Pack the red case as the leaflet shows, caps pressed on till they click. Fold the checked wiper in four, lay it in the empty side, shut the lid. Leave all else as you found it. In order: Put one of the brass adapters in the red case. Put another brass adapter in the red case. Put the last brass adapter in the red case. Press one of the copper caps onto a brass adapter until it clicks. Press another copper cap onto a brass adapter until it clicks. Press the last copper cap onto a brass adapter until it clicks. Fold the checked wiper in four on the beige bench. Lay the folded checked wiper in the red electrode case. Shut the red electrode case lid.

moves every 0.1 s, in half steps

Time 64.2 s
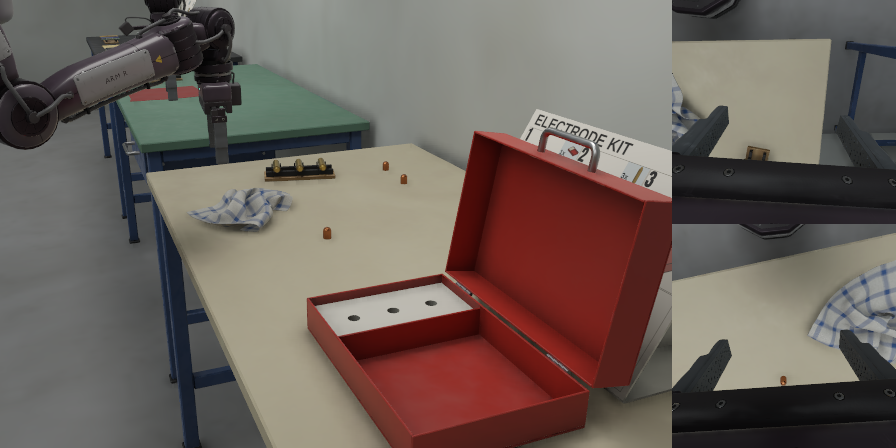C521 R445586561500600500474500597110e386552494 L402579666500600500474500597110e333482660

R499498496 L499498496
hold
R507498496501498496500
R518498492501496489500
R530498488501494483500
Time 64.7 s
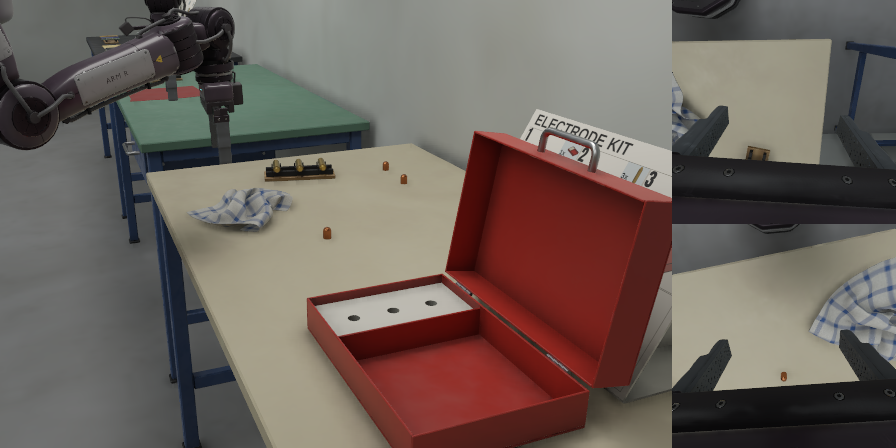C521 R447586560504600500473501596110e387552493 L402579666500600500474500597110e334482660

R541496484499490477500
R551494481499488473500
R557490481500484468500
R563488479499480466500
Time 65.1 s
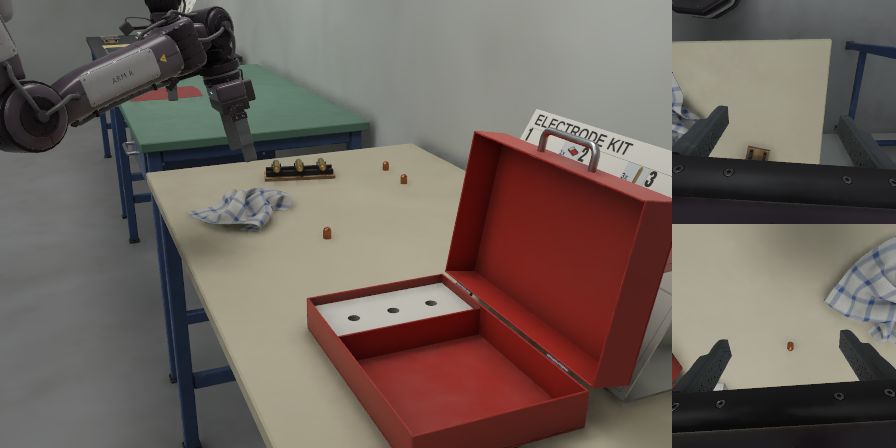C521 R458585557524597501465508593110e393552484 L402579666500600500474500597110e334482660

R563486479499476465500 L497498499
R560482478499470465500
R555482475499466465500e546478434
R546486472498464469500e550470427
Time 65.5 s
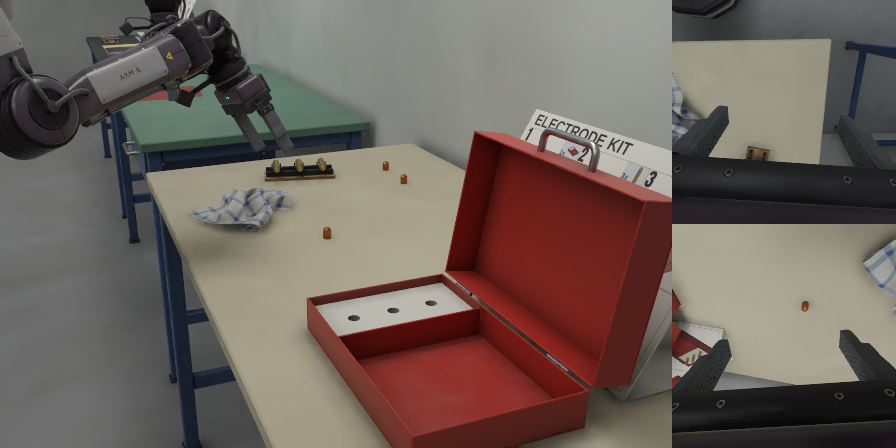C521 R472582553549587507449522583110e403549470 L402579666500600500474500597110e333482660

R535492465496462474500e544462424
R523498461493460479500e539456422
R510506453491458486500e537450420
R497512440490460495500e531444420
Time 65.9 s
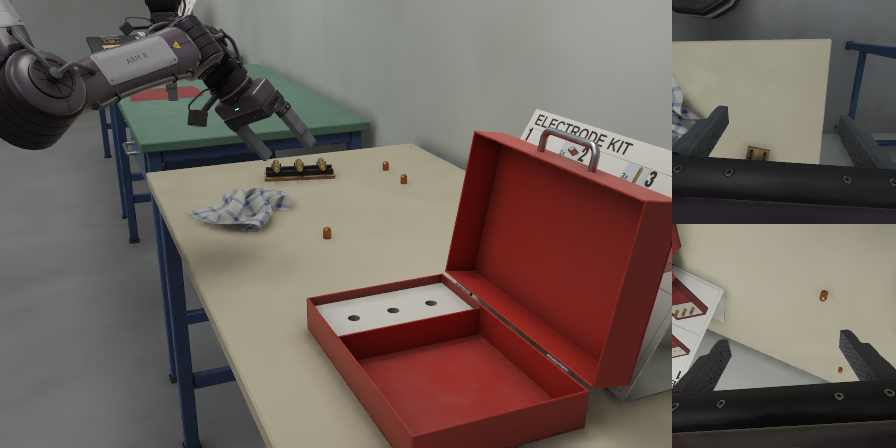C521 R477582544558579520431535563110e412539451 L402579666500600500474500597110e333482660

R488520426486462502500e523440423
R477526413484466508500e517434425
R467530399484470514500e510432427
R460528385481476519500e501432432
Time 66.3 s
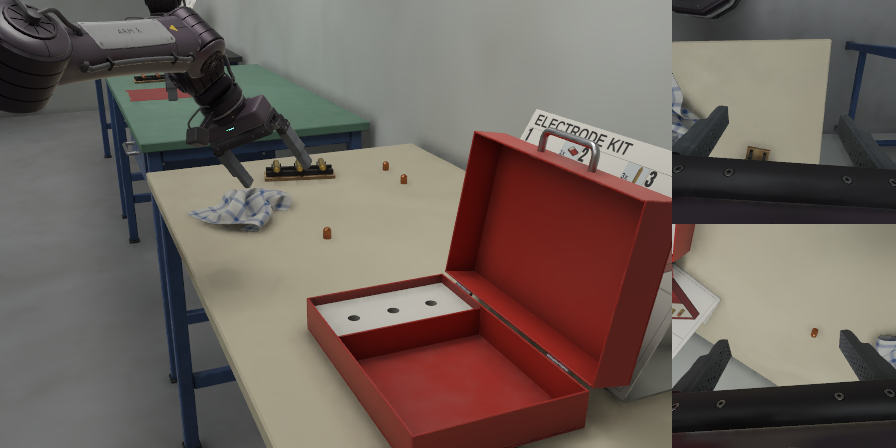C521 R473587526548584524415537538110e415524433 L402579666500600500474500597110e333482660

R454524378480482523500e494432439
R447520377482486527500e491434446
R442516376482492529500e486438452
R442508380482496529500e482444459
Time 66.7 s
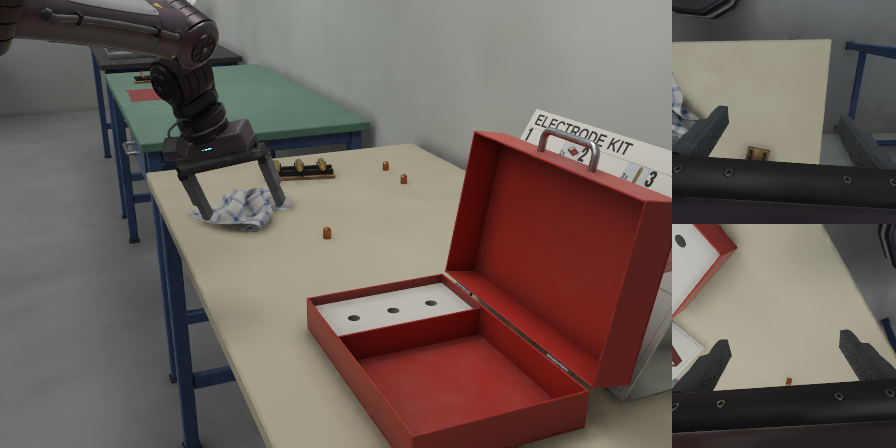C521 R461592498528595516406524523110e412509420 L402579666500600500474500597110e333482660

R440500389483500527500e480448466
R442496401485504524500e480456471
R446494413489504523500e480464477
R453492429490504520500e486470484
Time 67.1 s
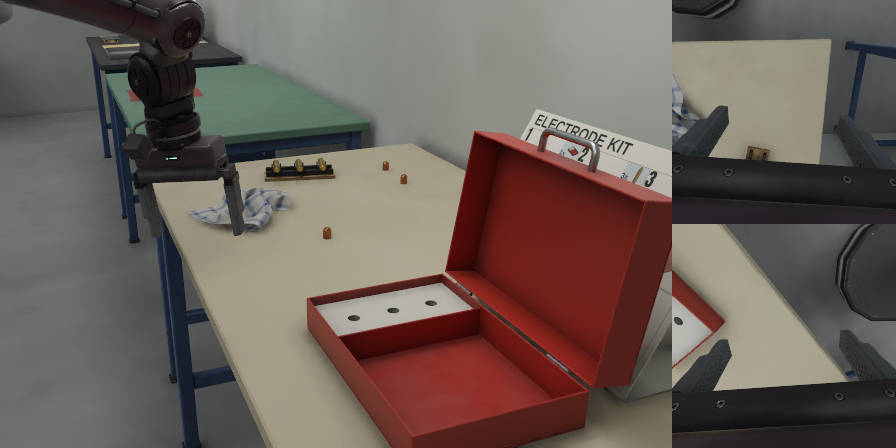C521 R449591476509599505403508523110e406497412 L402579666500600500474500597110e334482660

R461492445492506515500
R472492461495504510500
R482496477496502508500
R492498490
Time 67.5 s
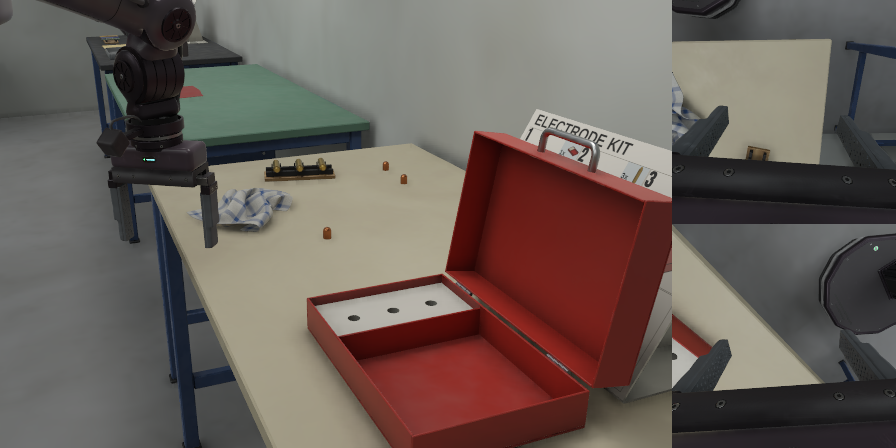C521 R442590467500600500403500526110e404493410 L402579666500600500474500597110e334482660

R497498499
hold
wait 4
R497500497
hold
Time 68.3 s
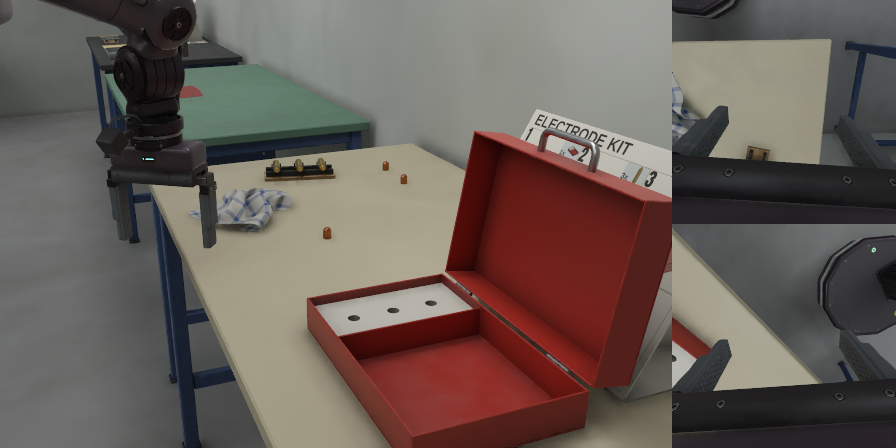C521 R442590467500600500403500526110e404493410 L402579666500600500474500597110e334482660

hold
hold
B503501495
B510502484
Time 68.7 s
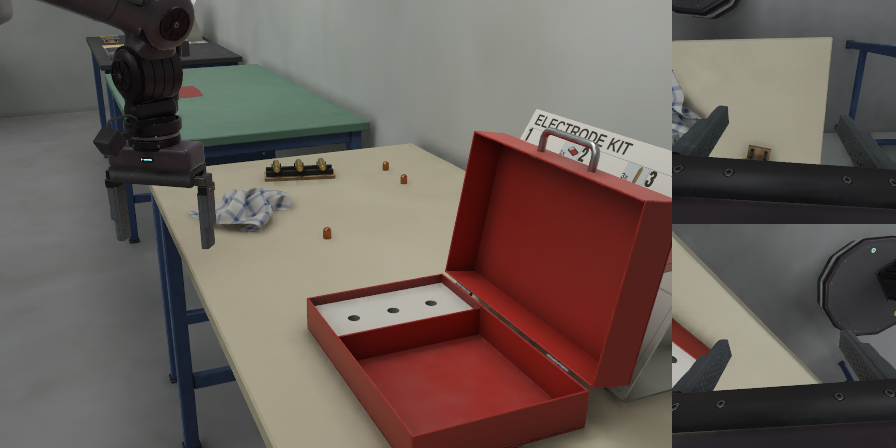C521 R442590466500600500404500527110e403493410 L404579666500600500475500597110e335482660

B519504470
B527506457
B533507445
B539507437
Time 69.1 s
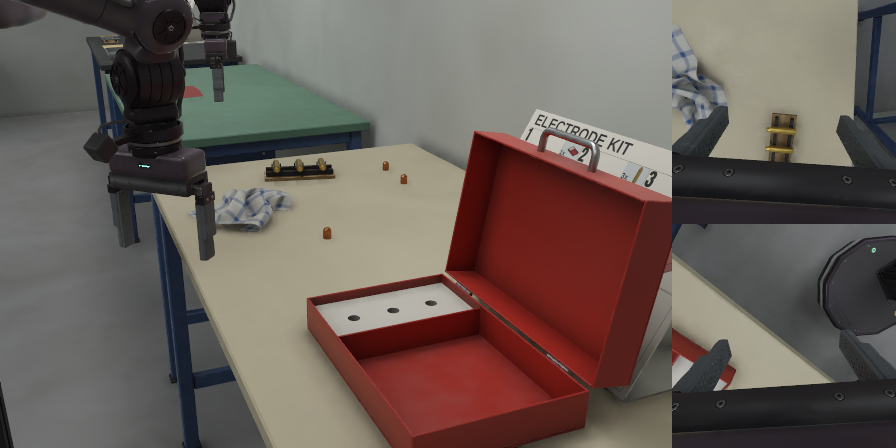C521 R444590457500600500409500541110e399493407 L436579661500600500490500599110e362482664

B542507432
B543508430
B543508430
B541507433
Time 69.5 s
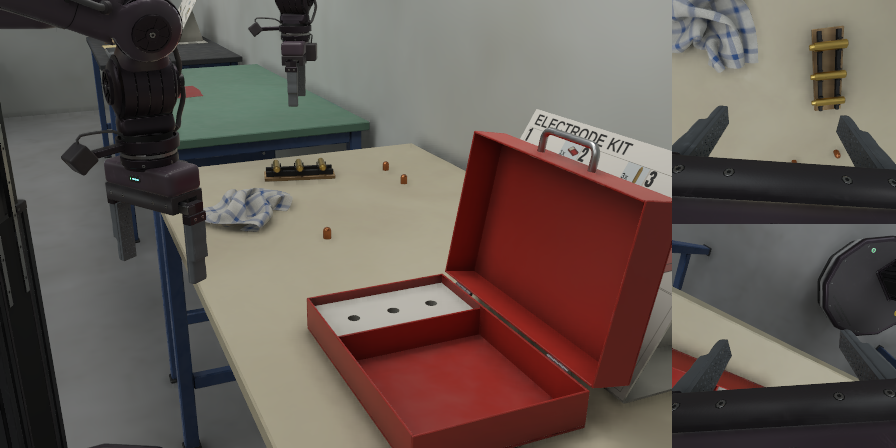C521 R445590444500600500420500559110e389493405 L481579644500600500511500599110e409482664

B537507440
B531506450
B524505461
B515503474
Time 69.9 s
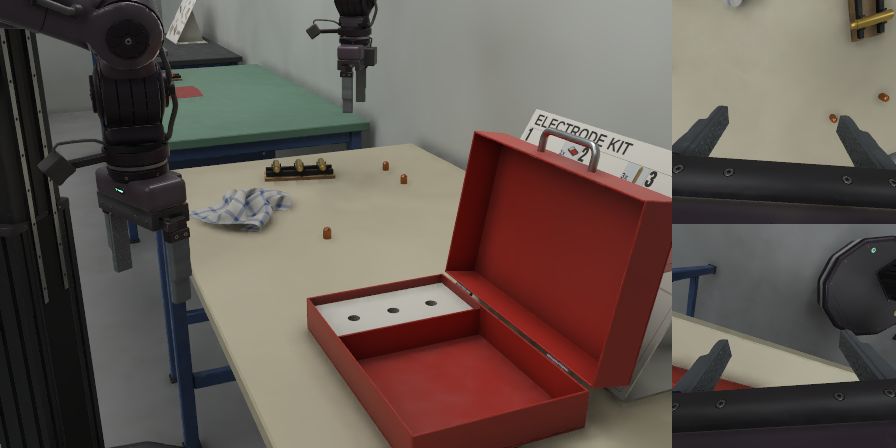C521 R444590434500600500429500570110e382493404 L509579628499600500526500597110e443482657

B506502488
hold
hold
hold
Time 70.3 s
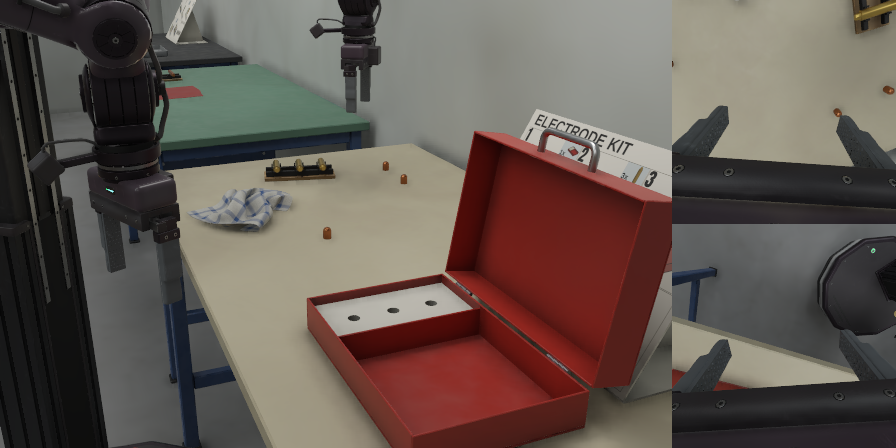C521 R442590434500600500430500571110e381493404 L509579627500600500527500596110e447482656

hold
hold
hold
hold
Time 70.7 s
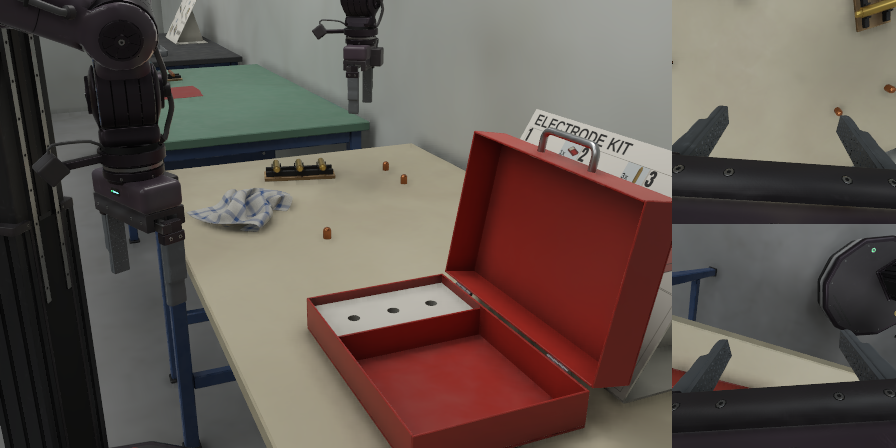C521 R444590434500600500430500571110e381493404 L510579627500600500527500596110e448482655

hold
hold
L483518512513520502500
L470538525527540506460
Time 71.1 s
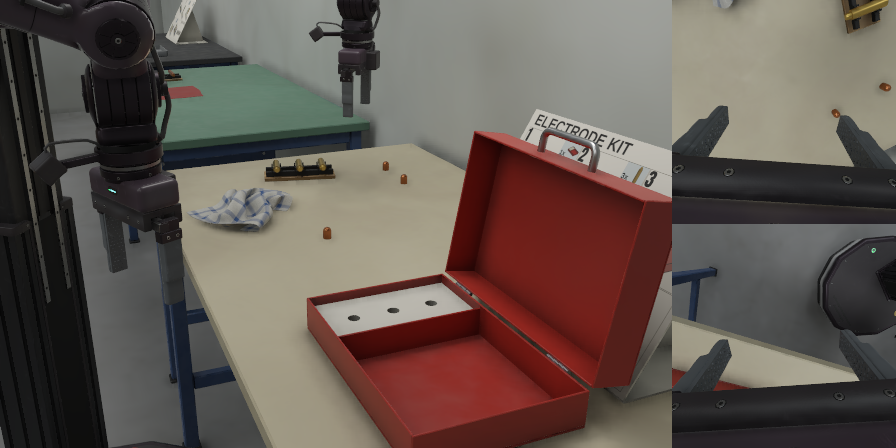C521 R443590434500600500430500571110e381493404 L507582629499600507537494593110e448482655

L467544528533552510460
L466542530537558515460
L464540531539562521460
L462538532540564527460
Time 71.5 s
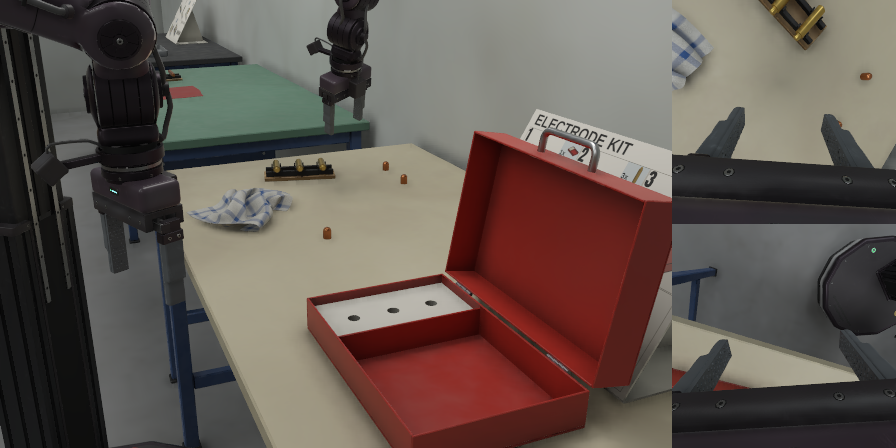C521 R443590434500600500430500571110e381493404 L500592635495593536576480562070e456484651

L464538531542562532460e572516449
L466538530539556536469
L470538529535548535500
L470540529530540532500
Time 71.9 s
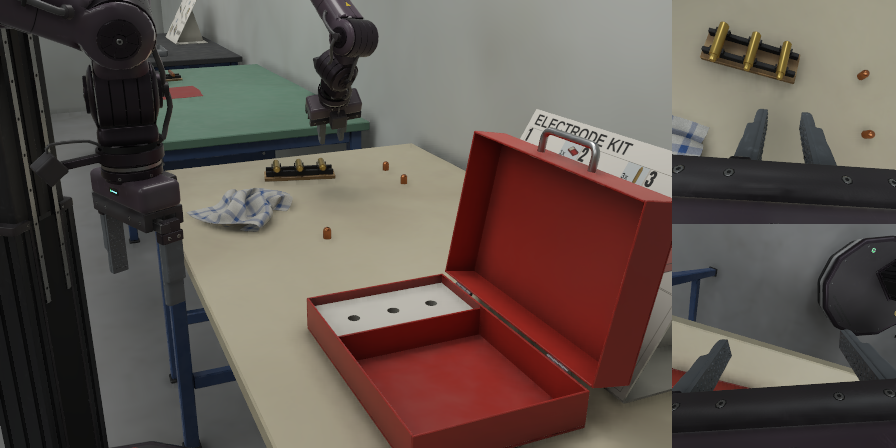C521 R443590434500600500430500571110e381493404 L493601642493577563597492521032e470490639

L478542530521526525500
L486540528511514515500
L491524518
L496508506502502499500
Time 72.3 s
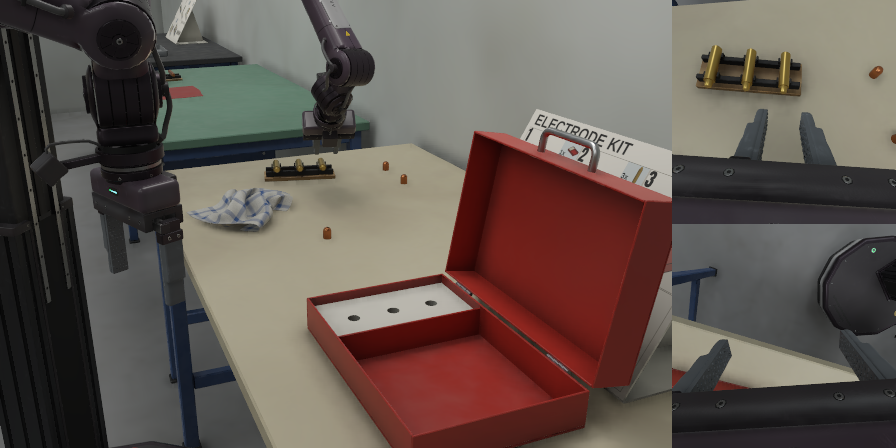C521 R443590434500600500430500571110e381493404 L491608647492571570599500511032e475497632

hold
L497498499500500500500
L499502503
L496518520
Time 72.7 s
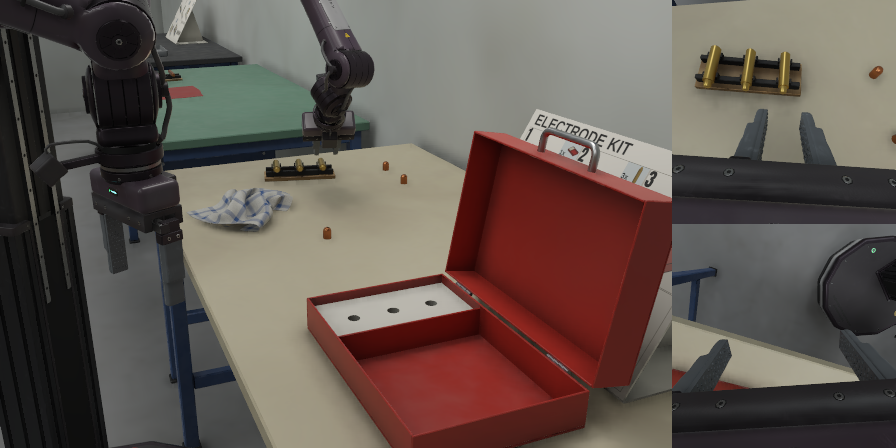C521 R443590434500600500430500571110e381493404 L491609647493571570599500511032e475497632

L494536538
L494544546e485528507
L494544546e477532514
L493538542e482528508
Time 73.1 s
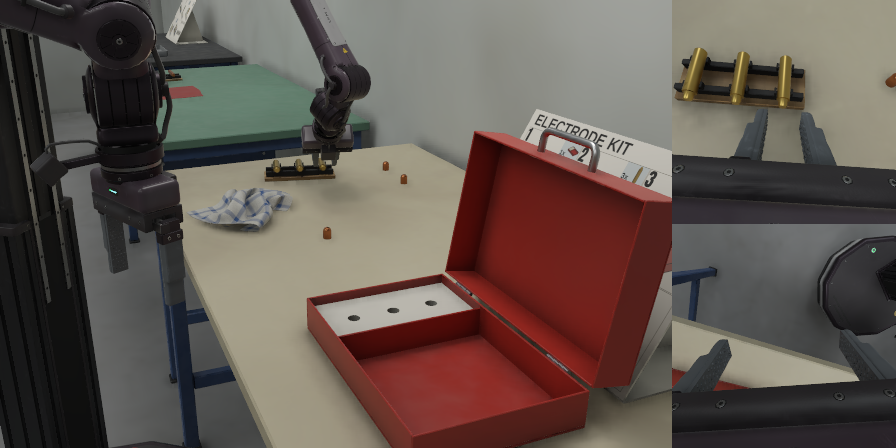C521 R443590434500600500430500571110e381493404 L489619658492571570599500511032e472503633

L492532534e487522504
L495526525e487520504
L496518520
L497510511
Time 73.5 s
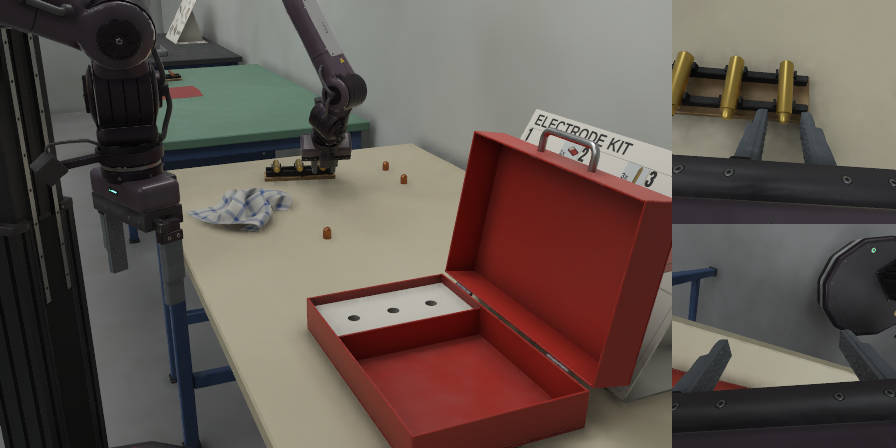C521 R443590434500600500430500571110e381493404 L489624663492571570599500511032e469507634

hold
hold
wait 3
L498496501
hold
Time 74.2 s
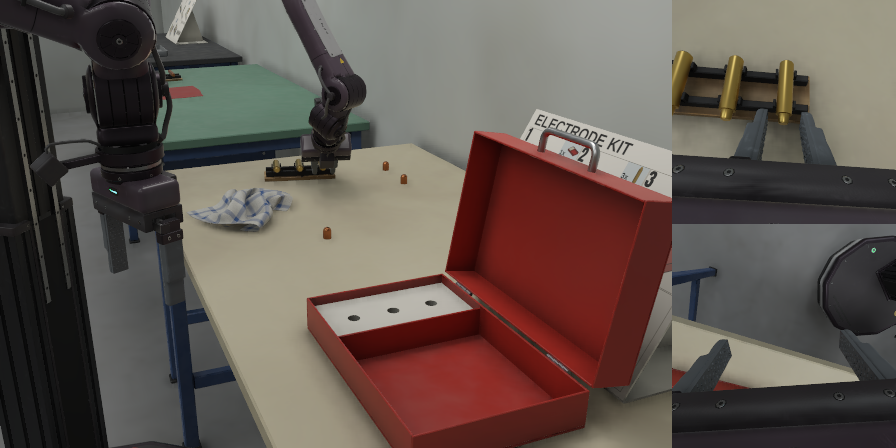C521 R443590434500600500430500571110e381493404 L489624663492571570599500511032e469507634

hold
hold
L497500499500500500468
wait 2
L498498501
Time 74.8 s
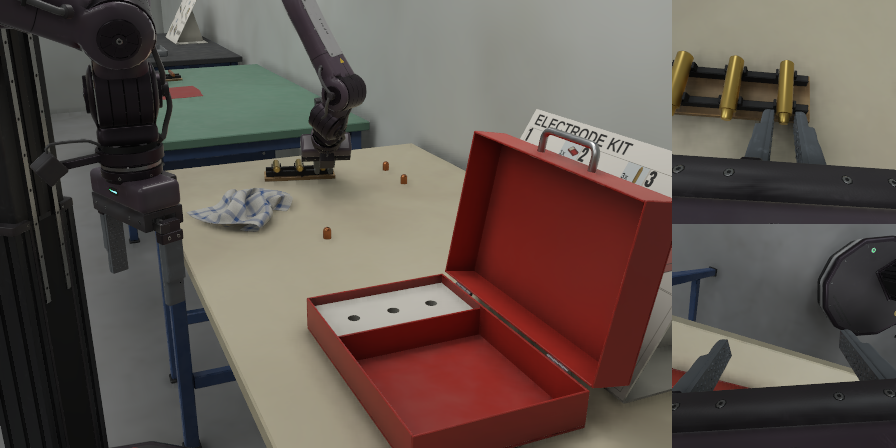C521 R443590434500600500430500571110e381493404 L489624663492571570599500511015e469507634

hold
hold
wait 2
L497472499
L499446492
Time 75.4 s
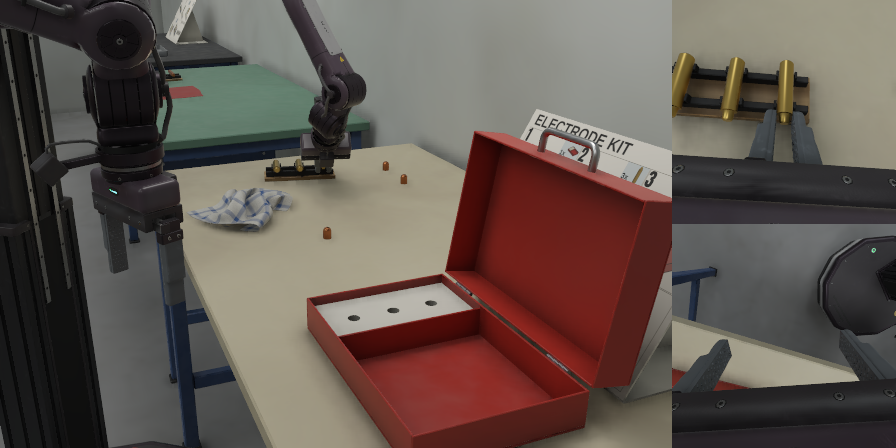C521 R443590434500600500430500571110e381493404 L489622663493571570599500510015e468506636

L505442469496498495500
L510452442494496487500
L515462413492494482500
L521470392489494478500
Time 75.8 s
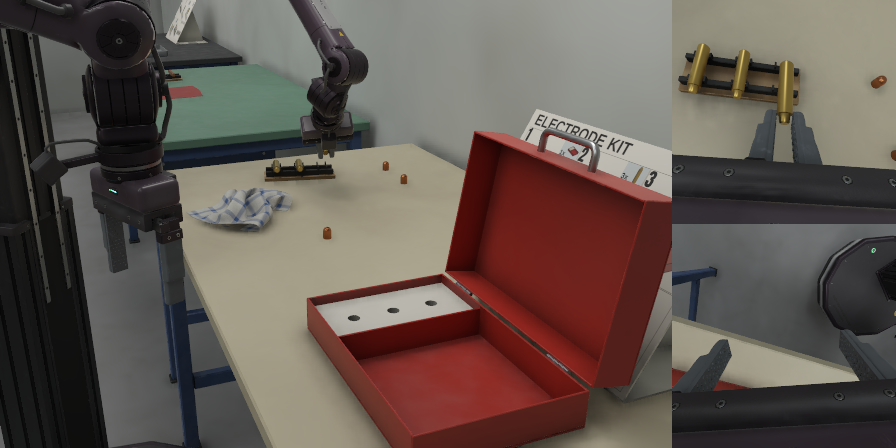C521 R443590434500600500430500571110e381493404 L491611651497575566599492513015e467499640

L524478382486494477500e524498477
L524484381484492476500e528502470
L524484382483490474500e526504470
L524486382480490473500e530502463
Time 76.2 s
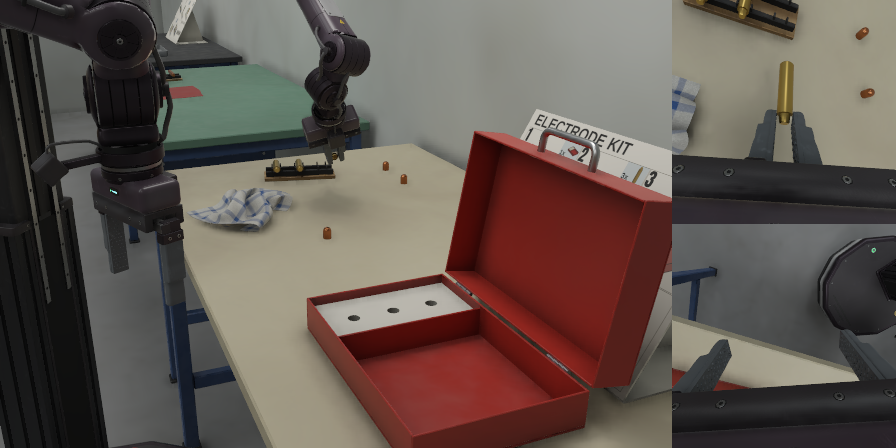C521 R443590434500600500430500571110e381493404 L497607624508582557595475521015e472499634

L524486381479490473500e535494459
L522486381477488474500e529500461
L524484381474488473500e524506463
L524484381472488471500e520508464
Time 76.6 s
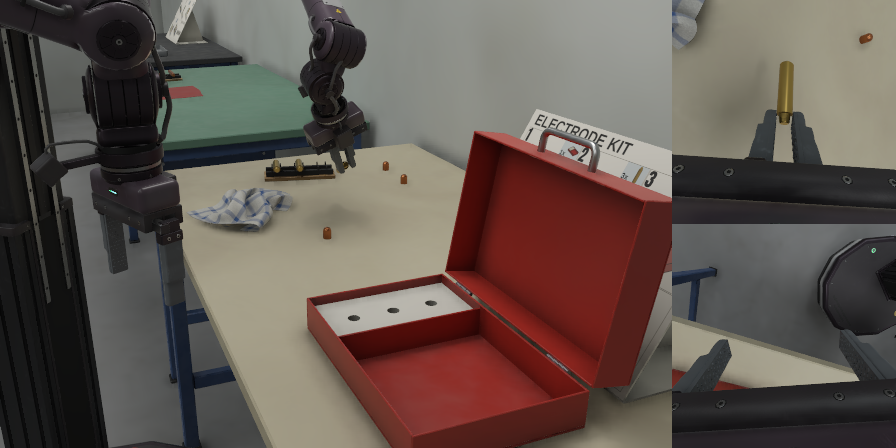C521 R443590434500600500430500571110e381493404 L503604597522588543585461535015e478499626

L526484380470486472500e518510465
L526486380468484473500e517512463
L524484381466486473500e515510463
L523482379465486476500e515512461
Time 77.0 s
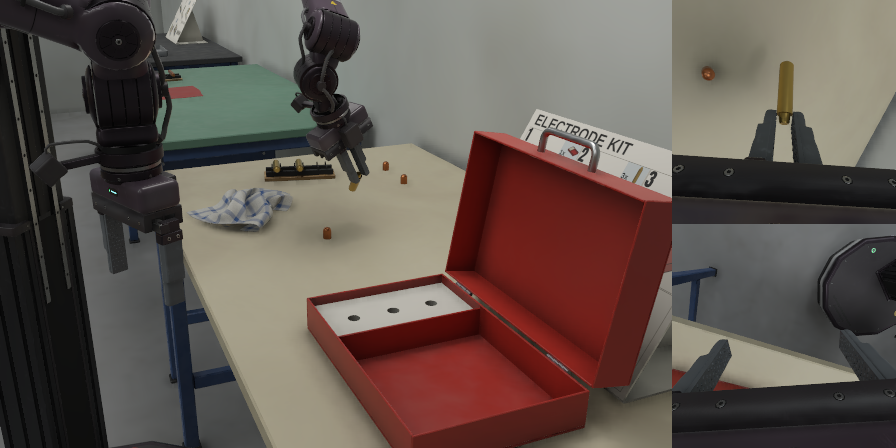C521 R443590434500600500430500571110e381493404 L509601570537590524571456554015e482502618

L523482379463486478500e509520463
L524482381464486480500
L524482381464486480500
L524482381465488482500
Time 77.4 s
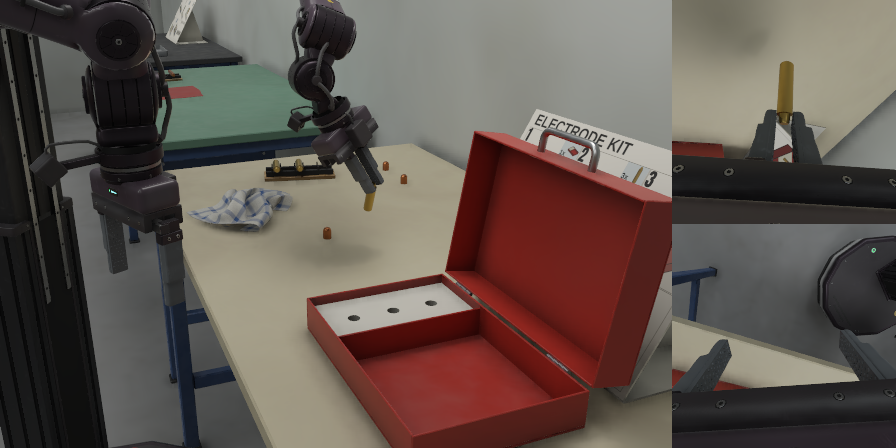C521 R443590434500600500430500571110e381493404 L514597542549587505557463573015e484506609

L524480381465490484500
L522480381467490488500e510510446
R499498503 L522480383469492489500e510506440
L524478382469492489500e507506437
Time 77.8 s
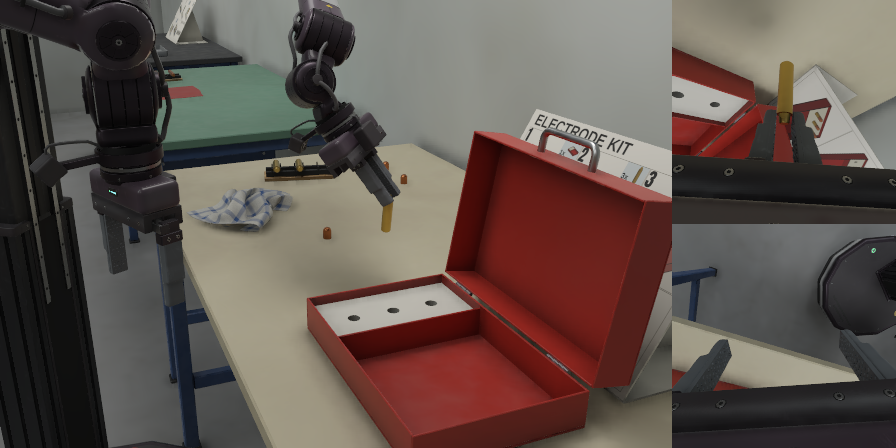C521 R443590434500600500430500571110e381493404 L520593515558581488548478585015e485510597

L522482383470494491500e503506434
L523486385472494492500e500506429
L521494392475496494500e495508426
L516506408479496494500e490510432
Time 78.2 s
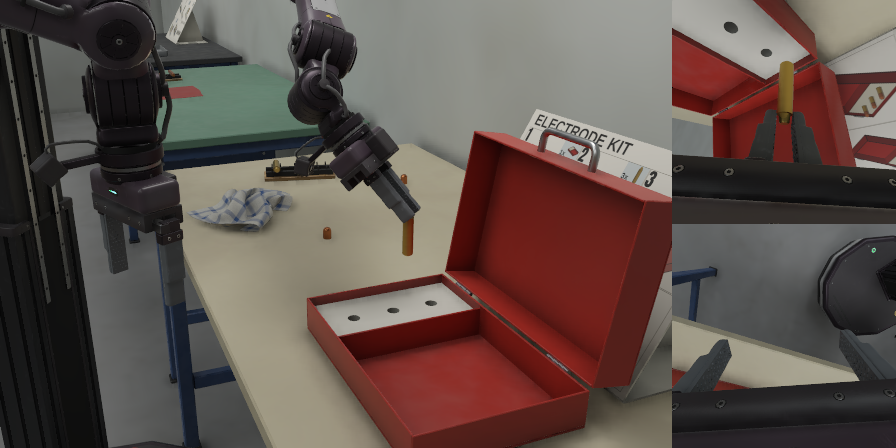C521 R443590434500600500430500571110e381493404 L525591489563574475542495591015e485512581

L510526442486498496500e486514446
L506540473493500498500e486516463
L503530495e491510480
hold
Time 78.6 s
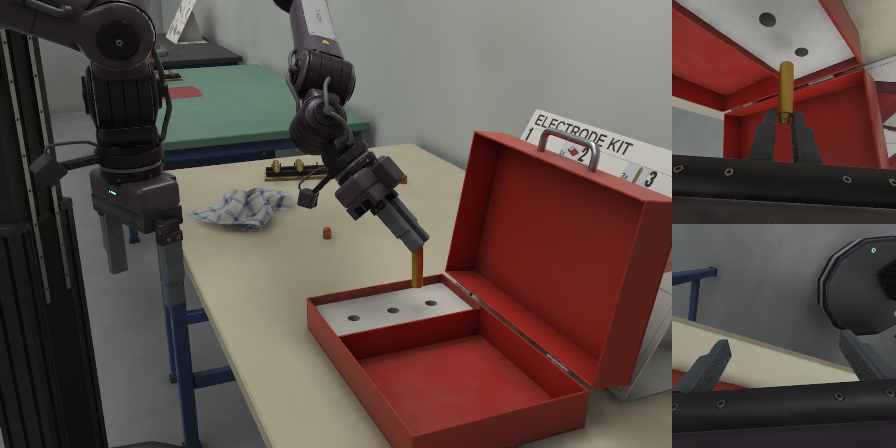C521 R443590434500600500430500571110e381493404 L527598479565571471541500591015e483514573

hold
hold
hold
hold
hold
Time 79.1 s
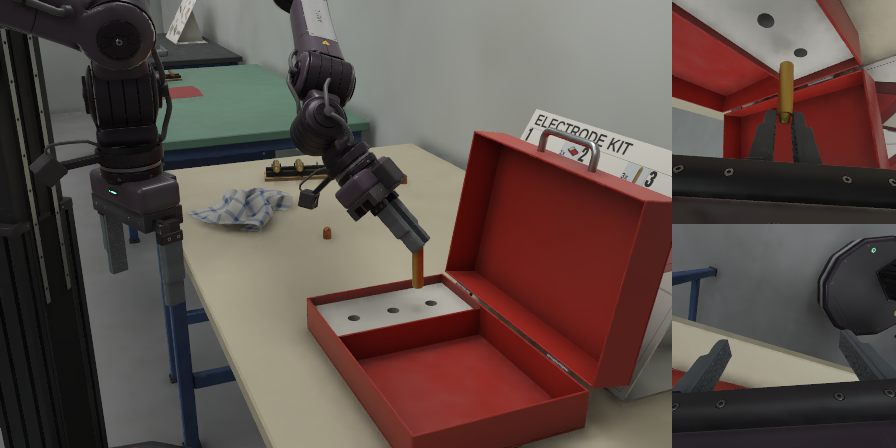C521 R443590434500600500430500571110e381493404 L527598480564571471541500591015e483514573

L497500505
hold
L499498504
hold
hold
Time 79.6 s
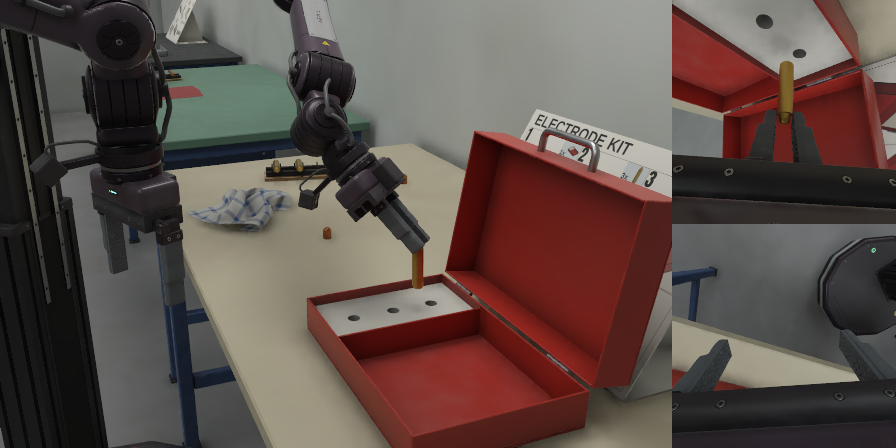C521 R443590434500600500430500571110e381493404 L527598480564571471541500591015e483514573

L508502506
L520508508
L525512511
L522510510
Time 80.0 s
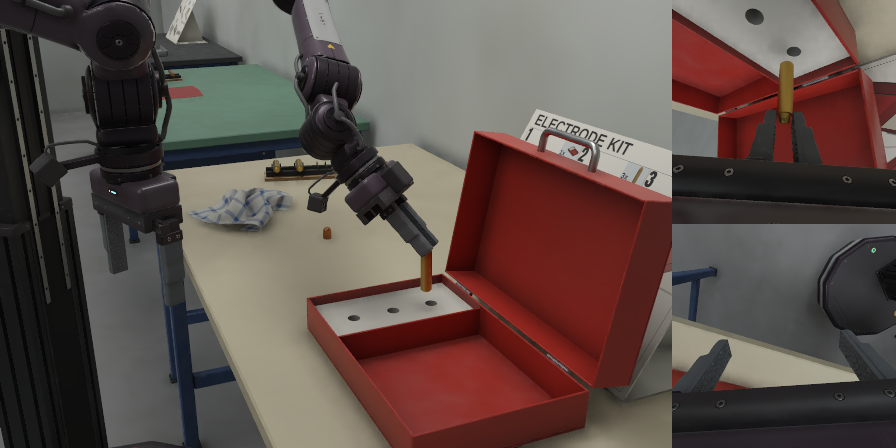C521 R443590434500600500430500571110e381493404 L531600481565571471541500591015e483515573

L513504506
L501498504499500498500
L497496503
hold
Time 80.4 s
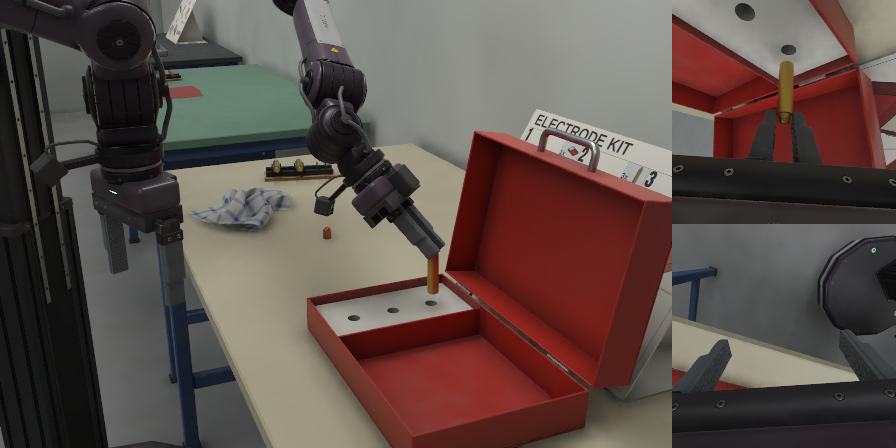C521 R443590434500600500430500571110e381493404 L532601482565570471541500591015e482515573

hold
hold
L499500503
L499504503
L496508501
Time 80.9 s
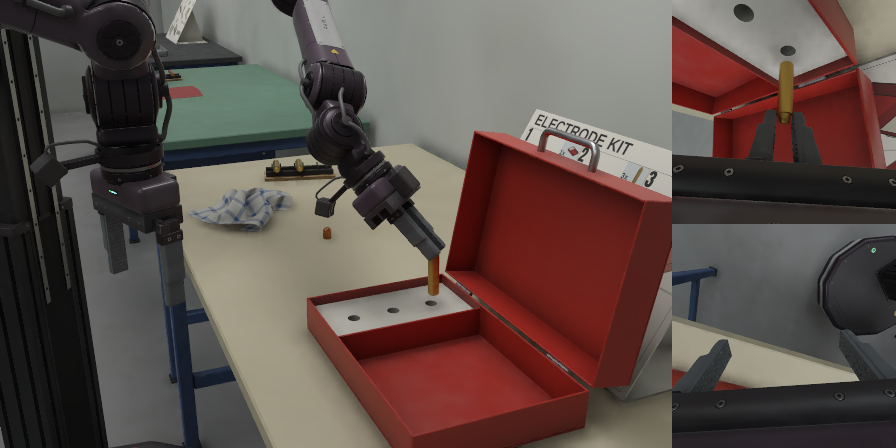C521 R443590434500600500430500571110e381493404 L533602482565570471541500591015e482515573

L497510503
L499510503
L499508503
L497508503498500501500
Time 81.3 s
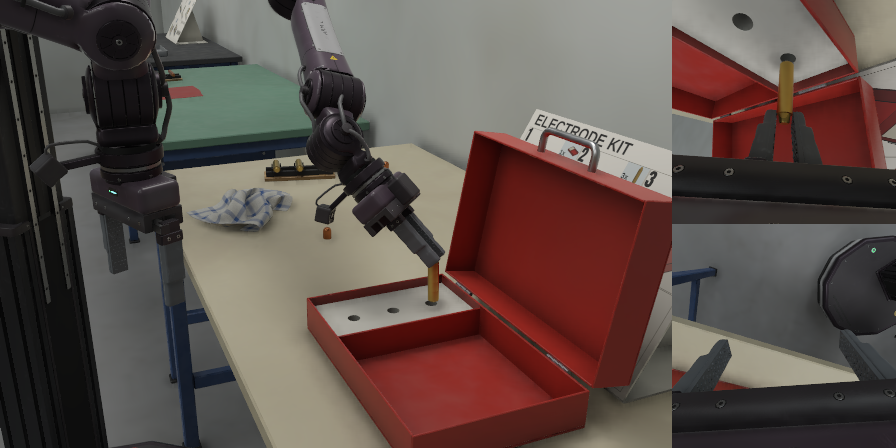C521 R443590434500600500430500571110e381493404 L533604481565570471541500591015e481516572

L497508503
L499508503
L498508501
L496508501
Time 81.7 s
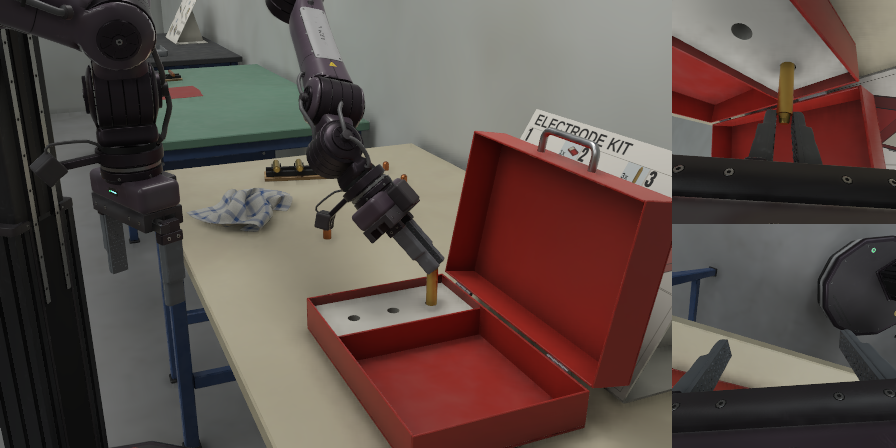C521 R443590434500600500430500571110e381493404 L532607481565570471541500591015e481517571

L499508503
L499510504e496500487
L497510503
L499508503
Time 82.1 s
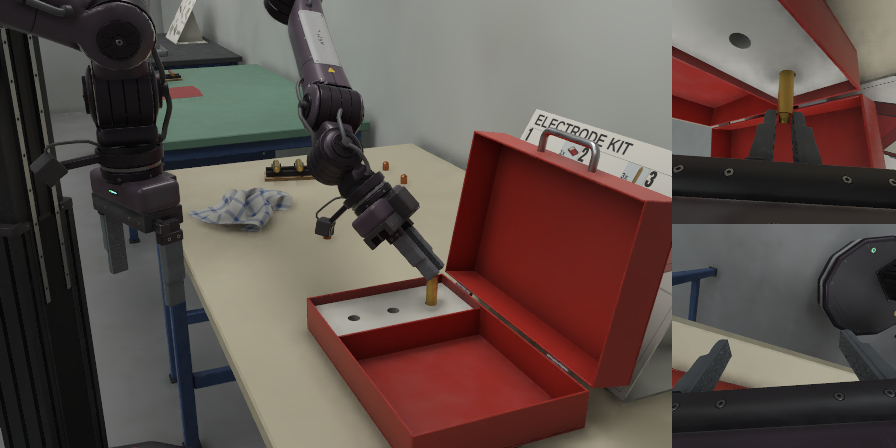C521 R443590434500600500430500571110e381493404 L533609481565570471541500591015e480518569

L497508503
L497508503
L499508503
L499508503
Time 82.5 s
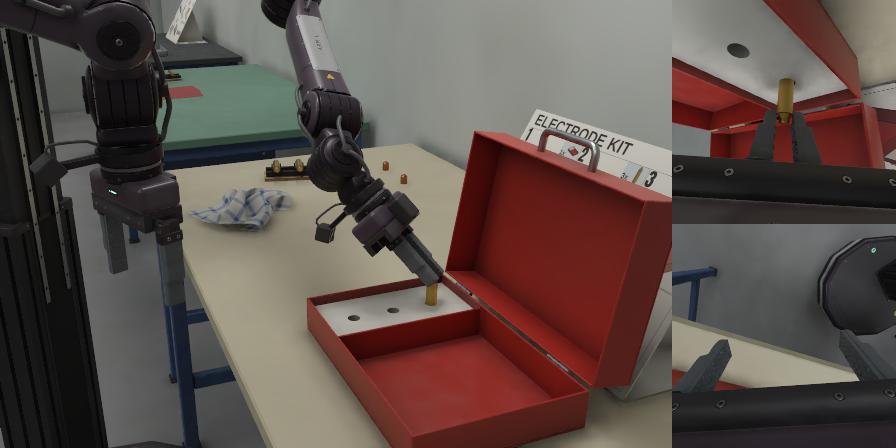C521 R443590434500600500430500571110e381493404 L533612481565570471541500591015e479519568

L499508503
L499508503
L497506503
L497502503
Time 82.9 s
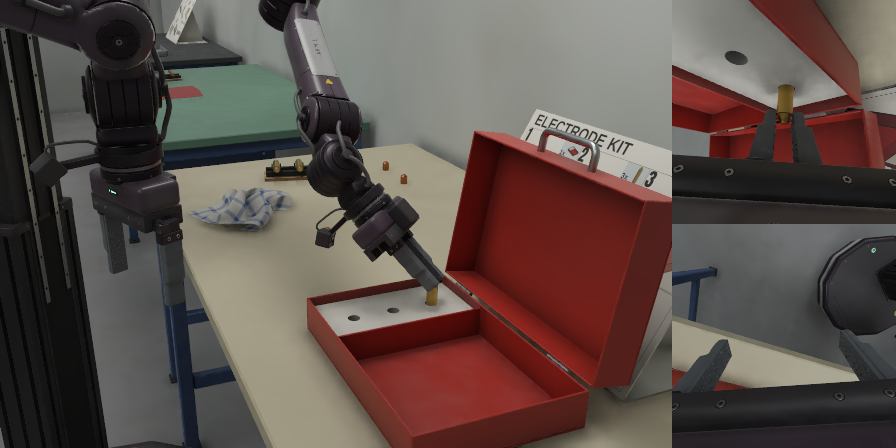C521 R443590434500600500430500571110e381493404 L533613481565570471541500591015e478520567

hold
hold
L499498503500500500500
hold
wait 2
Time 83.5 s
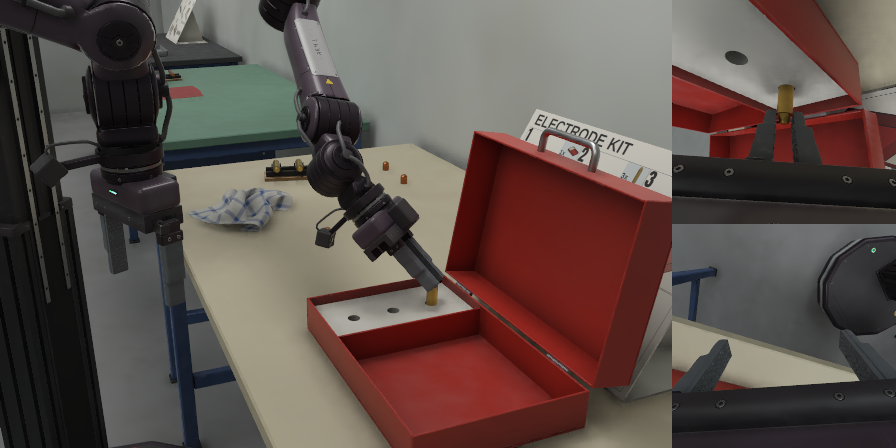C521 R443590434500600500430500571110e381493404 L533613481565570471541500591015e478520568

hold
hold
hold
hold
L499498503500500500517
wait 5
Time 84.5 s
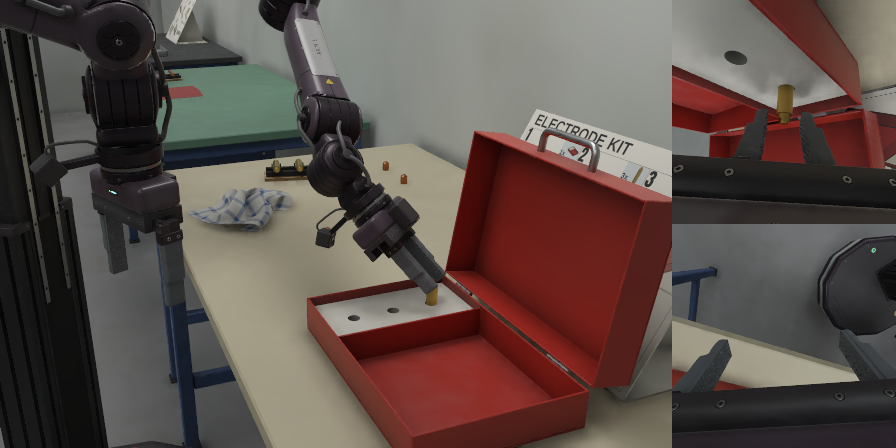C521 R443590434500600500430500571110e381493404 L533613481565570471541500591032e478520567

L495492504
L490468509
L488448521504504501500
L481454551520514498500
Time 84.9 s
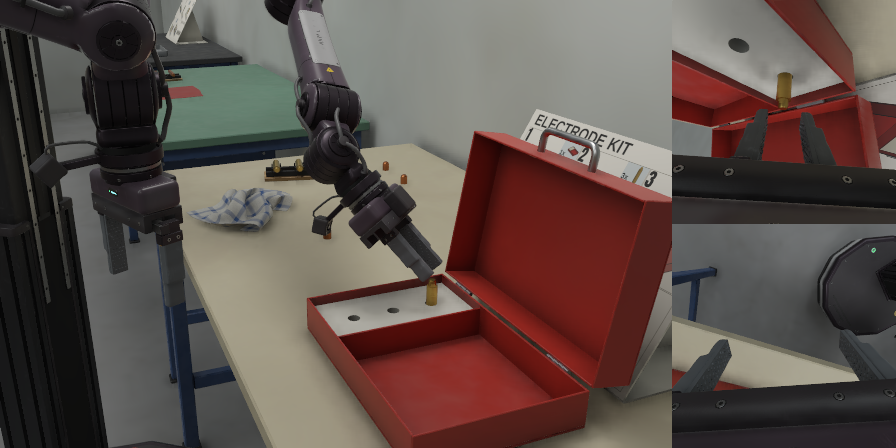C521 R443590434500600500430500571110e381493404 L531607483564571471542499591032e481517573

L472470575536526494500e530458545
L470484588545532496500e526456540
L471494592547534497500e518464536
L471500592550536498500e514466531
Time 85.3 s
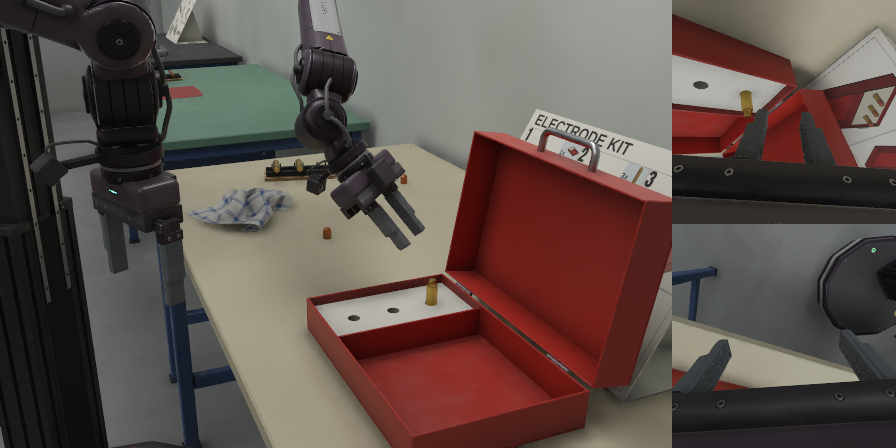C521 R443590434500600500430500571110e381493404 L525603501561576479561471574032e487508583

L469502592551540500500e513464525
L470504594553544501500e511464522
L471506596554546503500e511462513
L471506596554548505500
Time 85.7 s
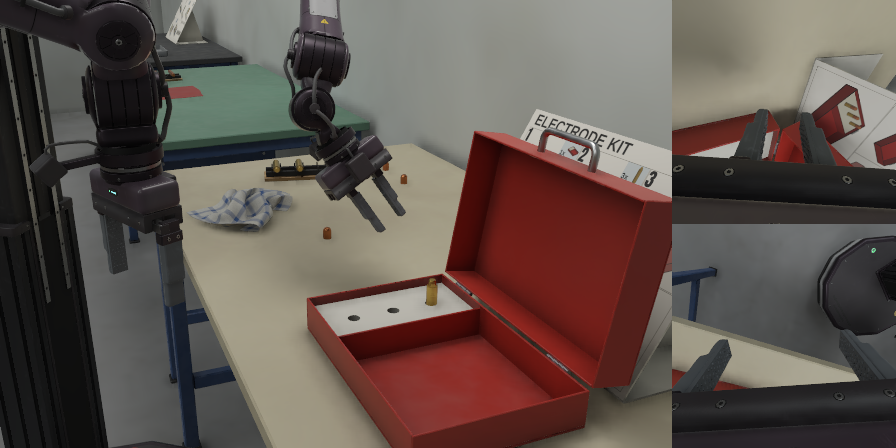C521 R443590434500600500430500571110e381493404 L518604521556582491579450534032e490499589

L470504594558552508500
L469504597559554512500e505472509
L469504597559558514500e502486525
L469504597559562519500e496500533
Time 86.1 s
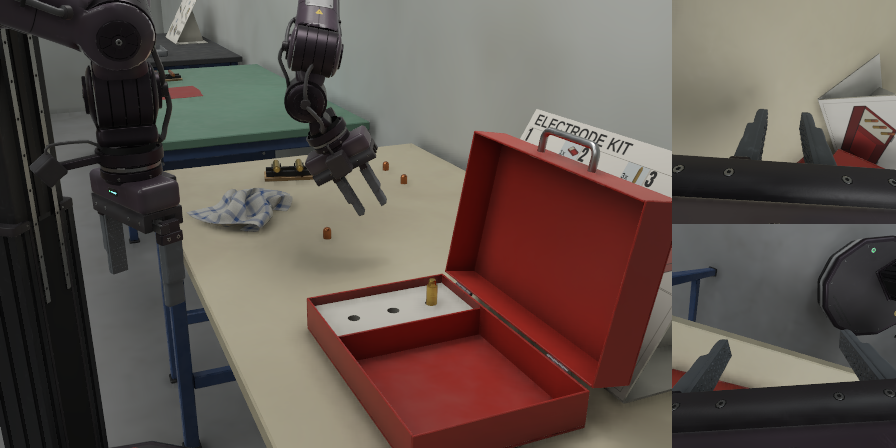C521 R443590434500600500430500571110e381493404 L512605541549587506585454476032e490493594

L469504597558564523500e495504535
L469502597557566527500e493506536
L466502595555566532500e494500527
L466502594552566536500e499488515
